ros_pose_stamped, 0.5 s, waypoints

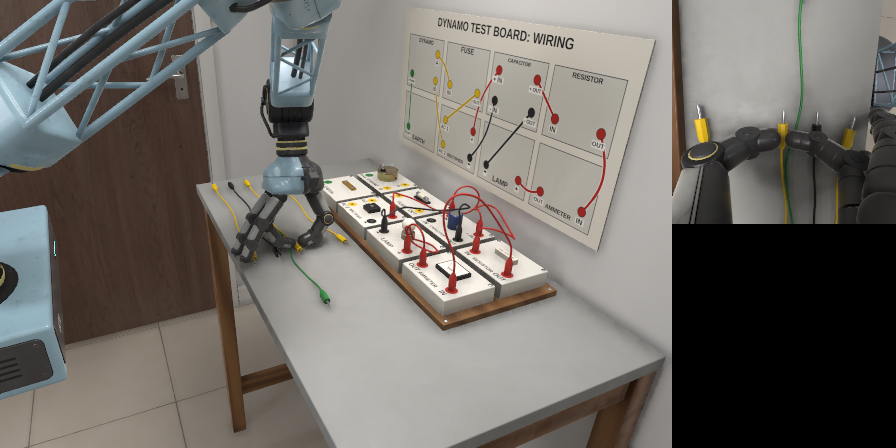R 579 153 10, -9 -26 -96, -99 7 8, 4, tips 0 -16 159, 30 108 169, 0 11 160, -30 110 168. Camera 241 -652 503, 42 79 -46, 89 -46 0
pose: {position: {x: 0.5788, y: 0.1533, z: 0.0096}, orientation: {x: 0.680, y: -0.720, z: 0.062, w: 0.124}}
gripper: {position: 0.0036}
thumb: {thumb_x: 0.0000, thumb_y: -0.0157, thumb_z: 0.1586}
index: {index_x: 0.0303, index_y: 0.1081, index_z: 0.1692}
middle: {middle_x: 0.0000, middle_y: 0.0112, middle_z: 0.1602}
ring: {ring_x: -0.0303, ring_y: 0.1099, ring_z: 0.1684}

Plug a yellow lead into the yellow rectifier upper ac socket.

pose: {position: {x: 0.5802, y: 0.1533, z: 0.0516}, orientation: {x: 0.679, y: -0.721, z: 0.063, w: 0.123}}
gripper: {position: 0.0006}
thumb: {thumb_x: 0.0000, thumb_y: -0.0048, thumb_z: 0.1522}
index: {index_x: 0.0303, index_y: 0.0982, index_z: 0.1754}
middle: {middle_x: 0.0000, middle_y: -0.0056, middle_z: 0.1502}
ring: {ring_x: -0.0303, ring_y: 0.0991, ring_z: 0.1741}
